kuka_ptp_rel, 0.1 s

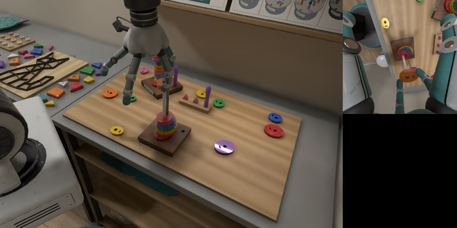R joints -10 -10 129 -1 58 49, 417 63 232, 5 -1 -100, 78 -62 4, 130, tips 0 -118 127, 109 -36 131, 31 40 149, -29 40 147, -109 -36 131. Torso joints 677. Base. Camera 157 -409 570, 44 62 -65, 83 -56 3

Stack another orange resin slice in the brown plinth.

PTP_REL {A1 -0.01, A2 0.21, A3 0.38, A4 -0.01, A5 -0.59, A6 0.03}
GRIP(114.9)
